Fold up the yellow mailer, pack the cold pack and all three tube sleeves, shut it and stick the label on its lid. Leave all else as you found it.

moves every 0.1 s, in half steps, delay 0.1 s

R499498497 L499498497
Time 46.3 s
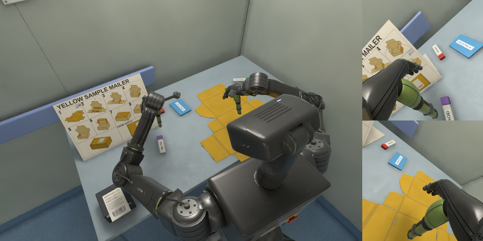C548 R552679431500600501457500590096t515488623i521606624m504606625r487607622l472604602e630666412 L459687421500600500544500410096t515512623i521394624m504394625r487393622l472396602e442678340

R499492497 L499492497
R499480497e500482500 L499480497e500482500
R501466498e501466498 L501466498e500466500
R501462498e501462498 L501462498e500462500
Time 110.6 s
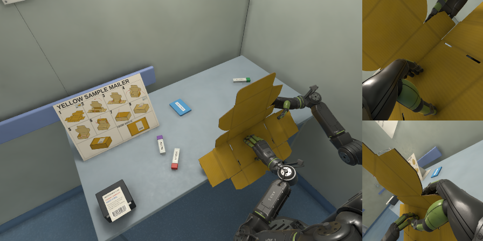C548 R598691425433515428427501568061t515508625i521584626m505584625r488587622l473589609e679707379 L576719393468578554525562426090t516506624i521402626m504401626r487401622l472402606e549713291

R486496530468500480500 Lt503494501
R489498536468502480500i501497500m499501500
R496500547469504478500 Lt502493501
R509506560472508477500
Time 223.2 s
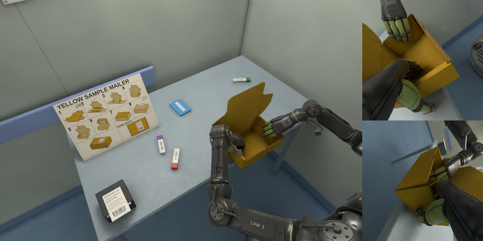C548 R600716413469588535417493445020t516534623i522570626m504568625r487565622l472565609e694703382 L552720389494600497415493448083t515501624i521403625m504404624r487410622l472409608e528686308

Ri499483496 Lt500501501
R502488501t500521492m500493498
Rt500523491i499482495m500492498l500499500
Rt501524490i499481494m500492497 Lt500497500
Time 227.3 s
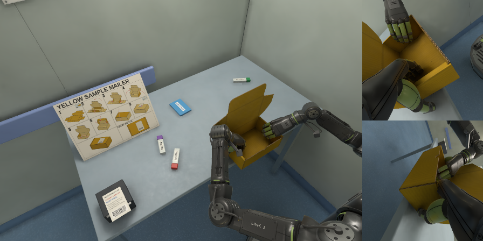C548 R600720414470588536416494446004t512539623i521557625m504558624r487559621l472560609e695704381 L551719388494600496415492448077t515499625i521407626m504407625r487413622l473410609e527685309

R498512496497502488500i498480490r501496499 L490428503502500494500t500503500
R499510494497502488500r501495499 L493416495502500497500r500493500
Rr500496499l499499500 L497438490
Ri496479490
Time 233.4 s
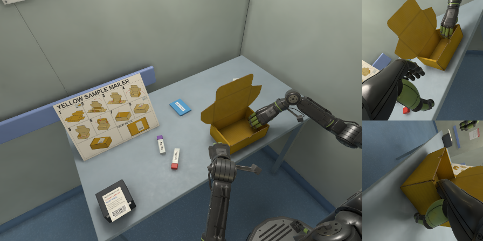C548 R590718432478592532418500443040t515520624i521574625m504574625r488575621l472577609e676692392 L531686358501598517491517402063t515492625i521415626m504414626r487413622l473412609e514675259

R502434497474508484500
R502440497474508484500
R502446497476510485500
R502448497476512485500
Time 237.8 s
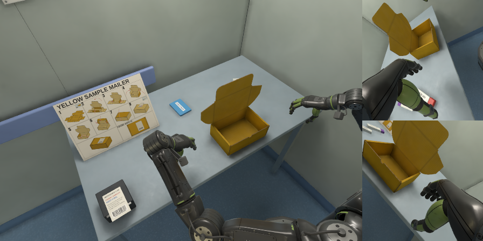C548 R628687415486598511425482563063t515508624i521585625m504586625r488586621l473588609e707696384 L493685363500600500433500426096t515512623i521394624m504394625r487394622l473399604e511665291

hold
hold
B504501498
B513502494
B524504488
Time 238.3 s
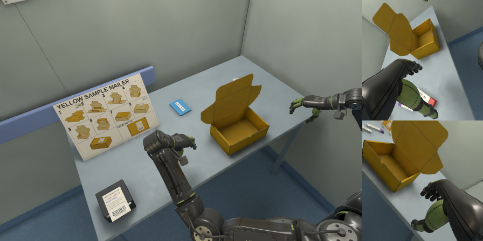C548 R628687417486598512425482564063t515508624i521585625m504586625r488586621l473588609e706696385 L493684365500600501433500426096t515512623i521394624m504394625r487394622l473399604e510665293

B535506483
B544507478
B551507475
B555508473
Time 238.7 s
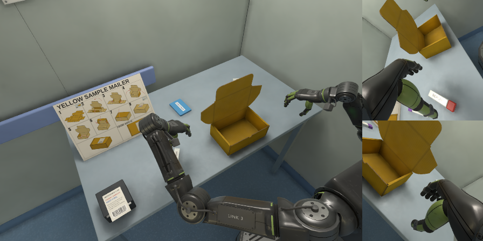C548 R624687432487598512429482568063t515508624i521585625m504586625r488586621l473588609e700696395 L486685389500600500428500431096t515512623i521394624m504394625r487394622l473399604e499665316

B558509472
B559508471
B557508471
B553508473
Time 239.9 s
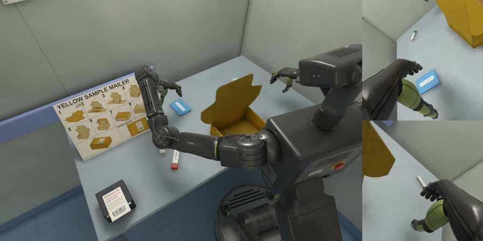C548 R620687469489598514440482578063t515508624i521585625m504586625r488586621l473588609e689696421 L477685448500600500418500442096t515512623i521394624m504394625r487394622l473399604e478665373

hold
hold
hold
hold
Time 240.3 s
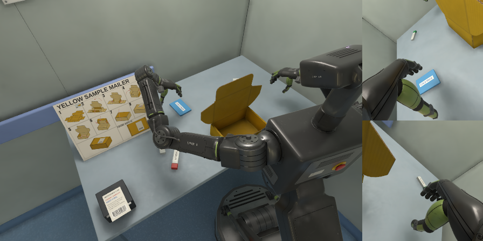C548 R619687470489598514440482578063t515508624i521585625m504586625r488586621l473588609e689696421 L477685449500600500418500442096t515512623i521394624m504394625r487394622l473399604e478665374

hold
hold
hold
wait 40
R482506538496512498500t500502500i500499500r500498500l500498500 L516516530
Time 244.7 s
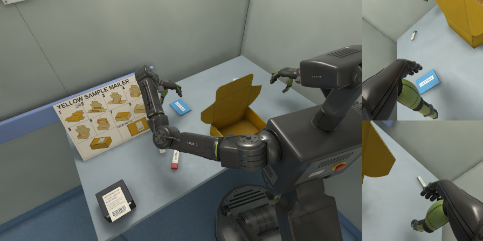C548 R619687469489598514440482578063t515508624i521585625m504586625r488586621l473588609e689696421 L477685448500600500418500442096t515512623i521394624m504394625r487394622l473399604e478665374

R461514579494522498500t500509500i500495500m500498500 L530536564
R451518597493526497500t500502500i500499500m500499500 L536546580
R451518597492528499500t501509500i500495500m500496500 L535544577
R451516592494528500500t500497500i500501500m500499500 L531548565
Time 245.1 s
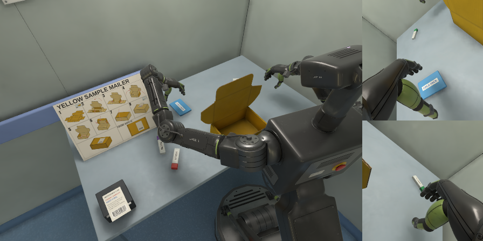C548 R611691486493599510453488587056t515513624i521583625m504585625r488584621l473586609e675694432 L482693462501600499418500442096t515512623i521394624m504394625r487394622l473399604e486666386

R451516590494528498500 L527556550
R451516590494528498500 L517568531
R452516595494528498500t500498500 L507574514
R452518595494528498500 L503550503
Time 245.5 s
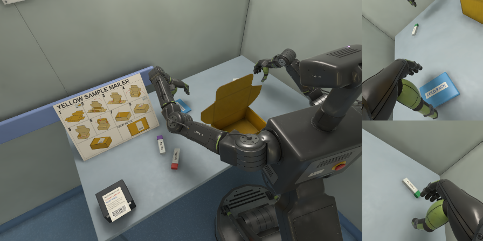C548 R601695505496600506472494596058t515511624i521583625m504584625r488584621l473586609e658688440 L487707472501600499418500443096t515512623i521394624m504394625r487394622l473399604e492668393

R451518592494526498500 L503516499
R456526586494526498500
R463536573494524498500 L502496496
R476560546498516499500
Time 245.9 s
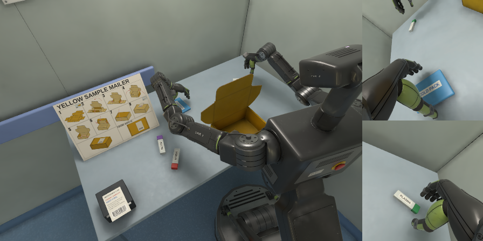C548 R591700524499600500490500600058t515510624i521583625m504584625r488584621l473586609e640676445 L487711472500600500418500443096t515512623i521394624m504394625r487394622l473399604e492670392

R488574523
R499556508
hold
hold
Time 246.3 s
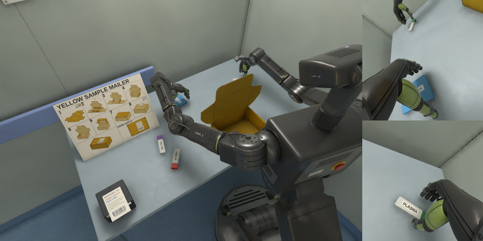C548 R589712529500600500495500600058t515510624i521583625m504584625r488584621l473586609e636677444 L487711472500600500418500443096t515512623i521394624m504394625r487394622l473399604e492670392

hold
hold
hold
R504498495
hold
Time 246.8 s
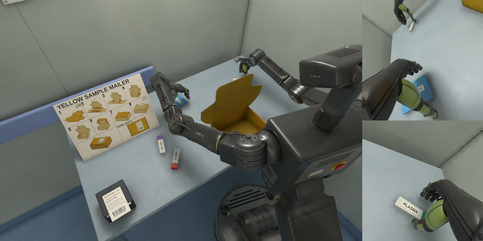C548 R589712529500600500495500600058t515510624i521583625m504584625r488584621l473586609e636677444 L487711472500600500418500443096t515512623i521394624m504394625r487394622l473399604e492670392

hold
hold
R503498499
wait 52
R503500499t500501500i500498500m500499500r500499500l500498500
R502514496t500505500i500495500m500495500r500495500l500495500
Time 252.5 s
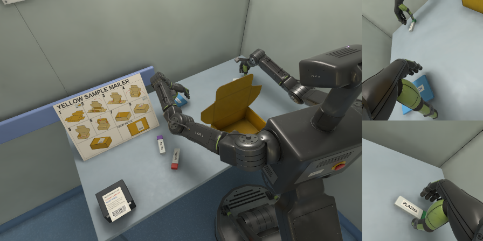C548 R589712529500600500495500600058t515510624i521583625m504583625r488584621l473585609e637678444 L487711472500600500418500443096t515512623i521394624m504394625r487394622l473399604e492670392

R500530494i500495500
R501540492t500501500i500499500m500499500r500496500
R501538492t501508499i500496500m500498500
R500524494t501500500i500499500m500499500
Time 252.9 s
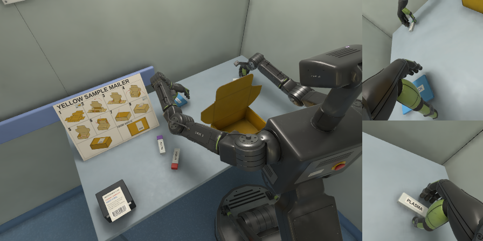C548 R589720528500600500495500600049t515515624i521578625m504580625r488579621l473581609e637681442 L487711472500600500418500443096t515512623i521394624m504394625r487394622l473399604e492670392

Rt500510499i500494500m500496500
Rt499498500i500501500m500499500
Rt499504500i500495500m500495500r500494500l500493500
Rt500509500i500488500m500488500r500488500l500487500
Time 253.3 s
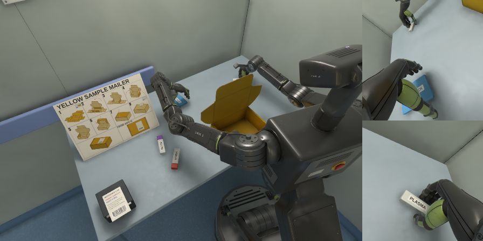C548 R588721528500600500495500600042t515519624i521575625m504576625r488577621l473579609e636681442 L487711472500600500418500443096t515512623i521394624m504394625r487394622l473399604e492670392

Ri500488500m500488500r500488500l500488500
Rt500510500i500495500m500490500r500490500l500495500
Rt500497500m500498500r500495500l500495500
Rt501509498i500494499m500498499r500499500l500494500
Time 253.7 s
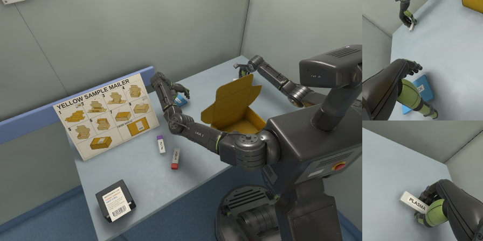C548 R588721528500600500495500600026t515525625i521566626m504565626r488565622l472567609e637681442 L487711472500600500418500443096t515512623i521394624m504394625r487394622l473399604e492670392

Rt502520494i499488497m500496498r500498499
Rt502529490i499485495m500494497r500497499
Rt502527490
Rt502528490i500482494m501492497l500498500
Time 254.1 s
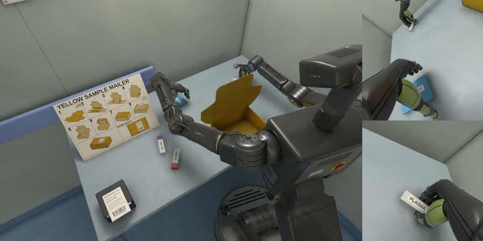C548 R588721528500600500495500600022t516528624i521565626m504565625r487564622l472562609e637681442 L487711472500600500418500443096t515512623i521394624m504394625r487394622l473399604e492670392

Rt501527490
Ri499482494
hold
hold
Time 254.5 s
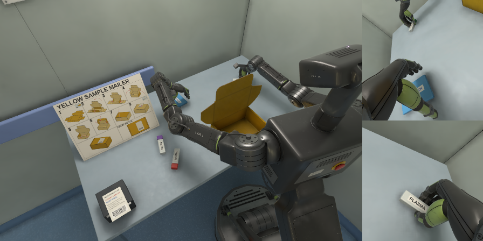C548 R588721528500600500495500600022t516528624i521565626m504565625r487564622l472560609e637681442 L487711472500600500418500443096t515512623i521394624m504394625r487394622l473399604e492670392

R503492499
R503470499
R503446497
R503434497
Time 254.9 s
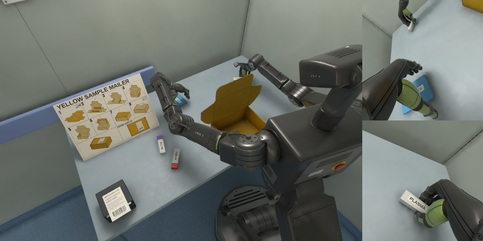C548 R589716528500600500495500600022t516528624i521565626m504565625r487564622l472560609e637680443 L487711472500600500418500443096t515512623i521394624m504394625r487394622l473399604e492670392

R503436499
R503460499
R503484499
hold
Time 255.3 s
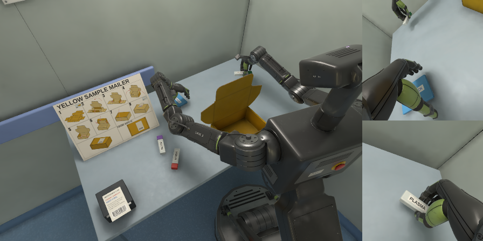C548 R589707528500600500495500600022t516528624i521565626m504565625r487564622l472560609e637677444 L487711472500600500418500443096t515512623i521394624m504394625r487394622l473399604e492670392

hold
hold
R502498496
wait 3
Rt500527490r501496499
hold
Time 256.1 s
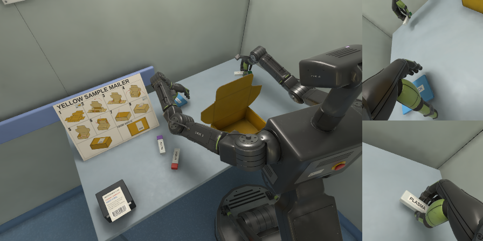C548 R589707528500600500495500600022t516528624i521565626m504565625r487564622l472560609e637677444 L487711472500600500418500443096t515512623i521394624m504394625r487394622l473399604e492670392

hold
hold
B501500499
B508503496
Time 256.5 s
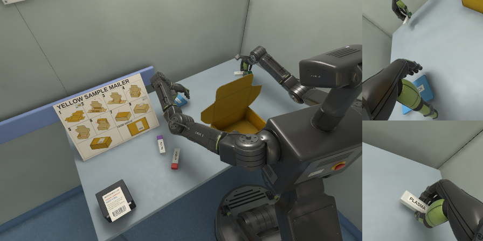C548 R589707528500600500495500600022t515528624i521565626m504565625r488564622l472560609e637677444 L487711472500600500418500443096t515512623i521394624m504394625r487394622l473399604e492670393

B518508491
B525511487
B523510487
B513506493
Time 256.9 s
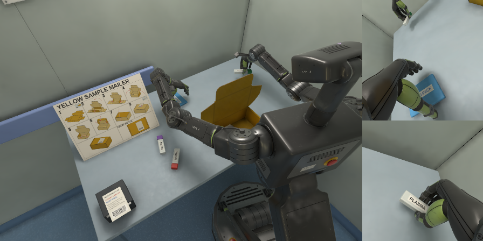C548 R588708536500600500498500600022t515528624i521565626m504565625r488564622l472560609e633677451 L484712484501600500416500445096t515512623i521394624m504394625r487394622l473399604e488669404

hold
hold
hold
hold
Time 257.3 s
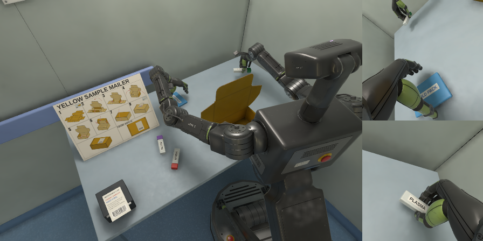C548 R589707535499600500499499600022t515528624i521565626m504565625r488564622l472560609e634677451 L485710483500600500416500446096t515512623i521394624m504394625r487394622l473399604e487670404

hold
hold
hold
hold
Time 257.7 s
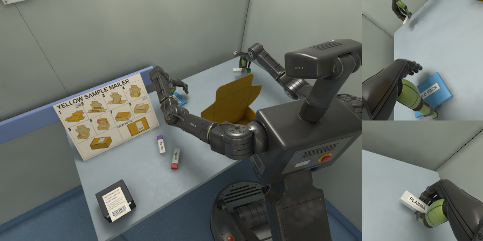C548 R588708536500600500498500600022t515528624i521565626m504565625r488564622l472560609e633677451 L484711484500600500416500446096t515512623i521394624m504394625r487394622l473399604e487670404

hold
hold
hold
hold
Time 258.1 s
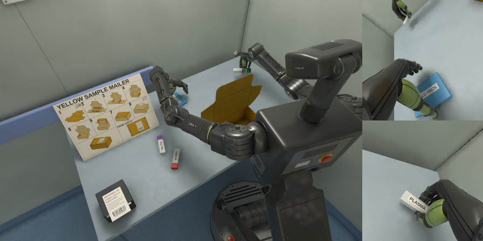C548 R588707536500600500499500600022t515528624i521565626m504565625r488564622l472560609e633677451 L484711484500600500416500445096t515512623i521394624m504394625r487394622l473399604e487670404

hold
hold
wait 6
L493508506500492500500
Rt499526490i500482494 L484522513499486502500
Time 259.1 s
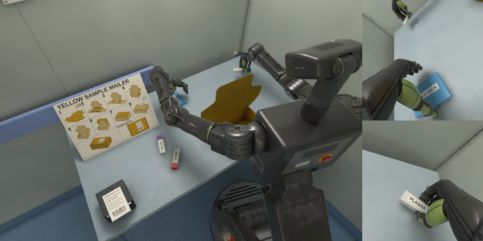C548 R588707536500600500498500600022t515528624i521565626m504565625r488564622l472560609e633677451 L484711484500600500416500445096t515512623i521394624m504394625r487394622l473399604e488670405

L489532511
L499532504
L503520497502498501500
hold
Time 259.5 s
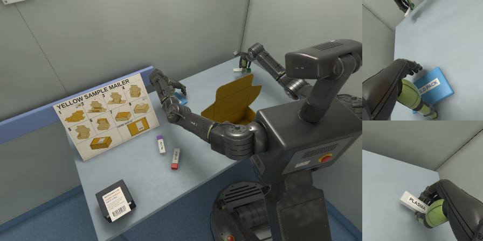C548 R588707536500600500498500600022t515527624i522564626m504565625r488564622l472560609e633677451 L482718486500600499420500440096t515512623i521394624m504394625r487394622l473399604e489670406

L501496496
hold
hold
hold
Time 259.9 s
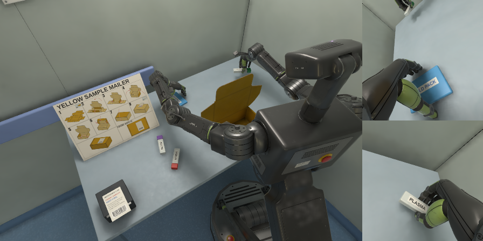C548 R588707536500600500499500600022t515527624i522564626m504565625r488564622l472560609e633677451 L482719486500600500420500440096t515512623i521394624m504394625r487394622l473399604e489671406

Rt501527491i499484495m500493498r500496498l501498500
L503496497
hold
L503496497
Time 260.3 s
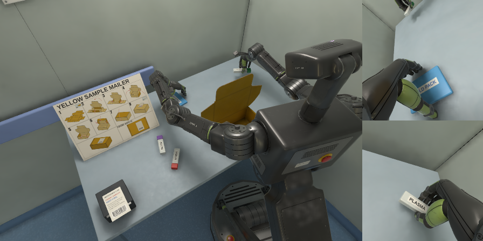C548 R588707536500600500498500600022t515527624i522564626m504564625r488564621l473560609e633677451 L482718486500600500420500440096t515512623i521394624m504394625r487394622l473399604e489671406

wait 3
Rt501528490r500497499
hold
Lt500497501i500503501m500503500r500502500l499499500
L503500497r500503500
L503504497
L503508497
L503508499
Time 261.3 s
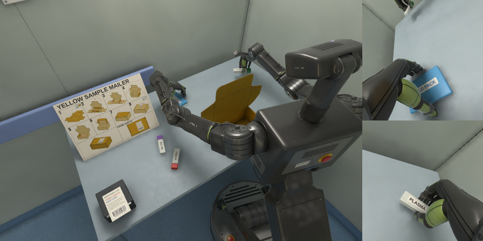C548 R588707536500600500498500600022t515527624i522564626m504565625r488564621l473560609e633677451 L482719486500600500420500440096t515510624i521397625m504397625r487397622l472398604e489671406

L503508499
L503508497
L501510496
L501496496t500488501i500513501m500511501r500510500l501506503
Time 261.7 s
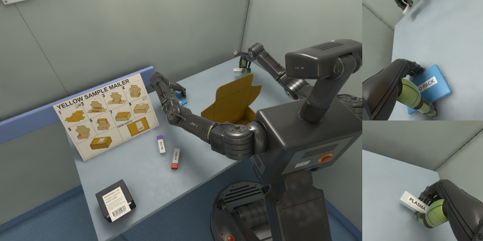C548 R588707536500600500498500600022t515527624i522564626m504565625r488564621l473560609e633677451 L482721486500600501420500440096t515510624i521397625m504397625r487397622l472398604e490671406

Lt500487501i500514501m500514501r500511500l501507504
Lt500489500i500512500m500513500r500511500l500508504
Lt500503500i500497500m500505500r500504500l500506503
Rt502528490l500499500 Lt500499500i500499500m499500500r500505500l500505502
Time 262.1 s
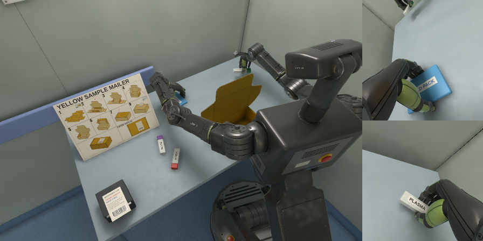C548 R588708536500600500498500600022t515527624i522564626m504565625r488564621l473560609e633677451 L482721487500600500420500440077t515501624i521409626m504408625r487408622l472407608e490671406

Lt500494501i500501500r500499500
Lt500486501i500507500m500502500r500501500
Lt500476500i500512500m500506500r500503500
Lt501470499i499515500m501509500
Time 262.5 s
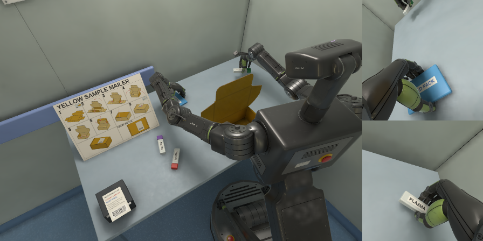C548 R588707536500600500498500600022t515527624i522565626m504565626r488564621l473560610e633677451 L482721486500600500420500440075t516499625i521409626m504408625r487408622l473411609e490671406

Lr501505500
Lt501471498i499516500m500509499l500501500
Li500516500
Lt500471498r500505500
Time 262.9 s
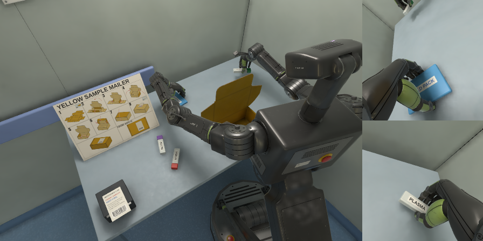C548 R588707536500600500498500600022t515527624i522565626m504565626r488564621l473560610e633677451 L482721486500600500420500440074t516498625i521409626m504409625r487409622l473412609e490671406

hold
hold
R519488479500486500500 L503480497500486500500
R536480460500470500500 L503462497500472500500
R546476451502464501500 L501450496500466500500
